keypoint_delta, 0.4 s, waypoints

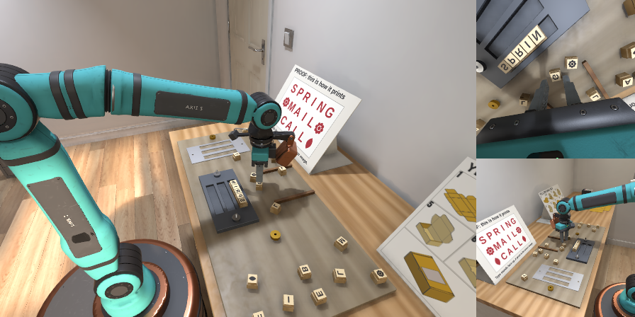R 57 528 641, 0 100 0, 11 0 99, 29. Camera 1419, -1 58 81, 100 2 0

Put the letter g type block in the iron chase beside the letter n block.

R500507501501499499501500499
